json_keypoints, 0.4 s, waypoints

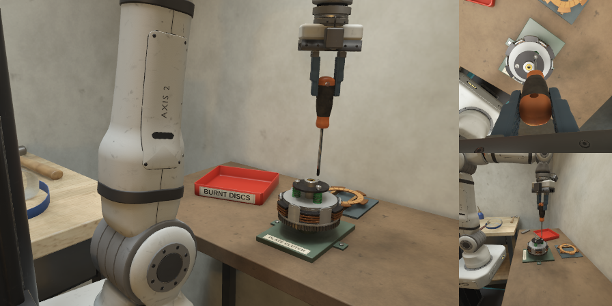R 474 32 305, -1 -1 -100, 76 -65 0, 31. Camera -158 -445 384, 61 75 -26, 78 -63 2
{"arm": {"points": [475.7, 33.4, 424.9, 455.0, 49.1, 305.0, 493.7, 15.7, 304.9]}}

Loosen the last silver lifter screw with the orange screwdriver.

{"arm": {"points": [477.5, 36.1, 418.8, 476.9, 47.1, 298.8, 474.8, 27.0, 298.7]}}
